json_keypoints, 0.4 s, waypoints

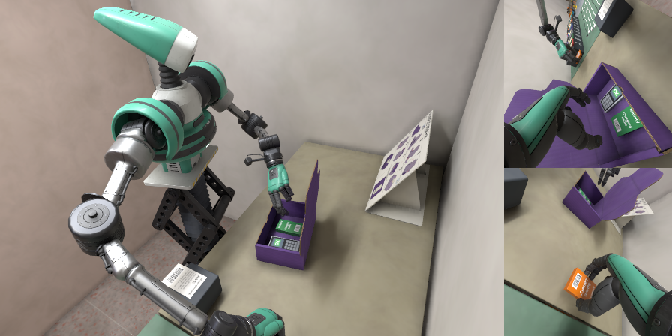R 407 -523 74, 22 -8 -97, 32 95 0, 45, tips 15 14 124, 24 74 125, 7 74 125, -10 40 59, -21 39 54. L 385 -89 129, 46 -6 -89, 3 100 -5, 69, tips 15 -4 124, 23 -89 125, 7 -89 126, -10 -40 66, -22 -39 59. Base. Camera 525 -842 792, -26 79 -55, 96 25 -10
{"right": {"points": [380.6, -514.2, 190.4, 396.3, -554.4, 73.8, 416.9, -492.5, 73.5], "thumb": [14.7, 13.9, 124.3], "index": [23.9, 74.3, 125.5], "middle": [6.7, 74.1, 125.2], "ring": [-9.6, 39.7, 59.3], "little": [-21.0, 39.5, 53.5]}, "left": {"points": [329.5, -81.5, 234.9, 385.9, -44.2, 126.2, 383.4, -133.3, 130.9], "thumb": [15.1, -4.4, 124.3], "index": [23.4, -88.6, 125.2], "middle": [6.5, -88.8, 125.5], "ring": [-9.7, -39.9, 65.7], "little": [-21.6, -38.9, 59.4]}, "base": [0.0, 0.0, 0.000]}

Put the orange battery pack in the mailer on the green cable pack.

{"right": {"points": [379.8, -513.7, 193.3, 398.4, -547.2, 76.8, 414.3, -499.4, 76.5], "thumb": [15.8, 27.4, 122.6], "index": [23.1, 67.8, 124.5], "middle": [6.3, 67.4, 123.3], "ring": [-9.6, 40.2, 57.7], "little": [-21.0, 40.5, 51.2]}, "left": {"points": [329.7, -81.3, 234.3, 386.1, -43.8, 125.6, 383.5, -133.4, 130.3], "thumb": [15.0, -4.2, 124.3], "index": [23.4, -88.8, 125.1], "middle": [6.4, -88.1, 125.5], "ring": [-9.8, -40.2, 65.7], "little": [-21.0, -39.7, 58.6]}, "base": [0.1, 0.3, 0.000]}
